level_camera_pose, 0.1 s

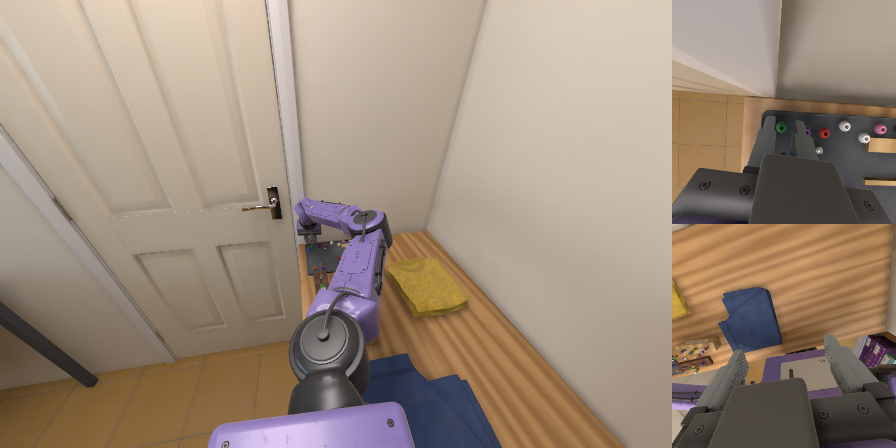R 299 140 -11, 0 100 0, 10 0 -99, 94. L -109 588 779, -2 93 38, 100 -1 8, 22. Base. Head 84 33. Camera 637, 0 55 84, 100 0 0
R575535247500600500510500401094 L473647445498593538600499508022 B500500500 E500500

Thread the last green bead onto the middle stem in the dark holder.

L473652445
